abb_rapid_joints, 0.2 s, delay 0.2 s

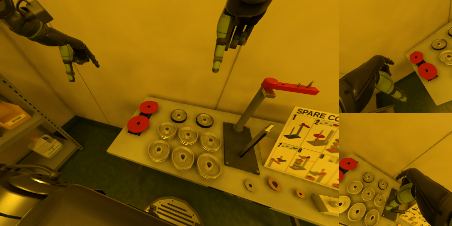R joints 132 18 -86 91 96 -94 75, 434 0 455, 0 4 -100, 100 0 0, 59, tips 15 -4 125, 16 96 125, 6 43 74, -10 40 66, -21 39 60. L joints 11 101 23 105 99 -84 19, 391 442 379, 0 0 -100, -100 0 0, 71, tips 15 12 123, 15 -105 124, 6 -43 74, -10 -40 66, -21 -39 60. Torso joints 337. Base. Head 17 45. Camera 98 28 568, 67 21 -71, 30 -95 0
T_ROB_R: MoveAbsJ [132.2,18.4,-85.7,91.3,95.7,-94.0,75.2], vmax, fine, tool0;
T_ROB_R: g_MoveTo 58.6;
T_ROB_R: Set_thumb [15.1,-4.1,125.0];
T_ROB_R: Set_index [15.6,95.7,125.2];
T_ROB_R: Set_middle [6.3,43.2,74.4];
T_ROB_R: Set_ring [-10.2,39.8,66.1];
T_ROB_R: Set_little [-21.1,39.1,59.6];
T_ROB_L: MoveAbsJ [11.0,101.1,23.3,104.6,98.8,-84.4,18.8], vmax, fine, tool0;
T_ROB_L: g_MoveTo 71.5;
T_ROB_L: Set_thumb [15.1,12.3,123.0];
T_ROB_L: Set_index [14.9,-105.3,123.7];
T_ROB_L: Set_middle [6.3,-43.1,74.5];
T_ROB_L: Set_ring [-9.9,-40.2,66.2];
T_ROB_L: Set_little [-21.1,-39.2,59.7];
Set_torso [336.9];
Set_base [0.0,0.0,0.0];
Set_head [17.3,45.4];

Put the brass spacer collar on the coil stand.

T_ROB_R: MoveAbsJ [127.1,36.8,-87.8,106.5,92.1,-87.8,75.1], vmax, fine, tool0;
T_ROB_R: g_MoveTo 41.1;
T_ROB_R: Set_thumb [15.3,7.7,125.0];
T_ROB_R: Set_index [15.4,78.9,125.6];
T_ROB_R: Set_middle [6.3,43.2,74.3];
T_ROB_R: Set_ring [-10.2,40.8,65.1];
T_ROB_R: Set_little [-21.2,39.1,58.6];
T_ROB_L: MoveAbsJ [11.1,100.9,23.2,104.4,98.7,-84.5,18.6], vmax, fine, tool0;
T_ROB_L: g_MoveTo 71.8;
T_ROB_L: Set_thumb [15.0,12.0,123.1];
T_ROB_L: Set_index [14.8,-105.5,124.2];
T_ROB_L: Set_middle [6.3,-43.0,74.3];
T_ROB_L: Set_ring [-9.9,-40.2,66.4];
T_ROB_L: Set_little [-21.6,-38.9,60.2];
Set_base [0.0,-0.1,0.0];
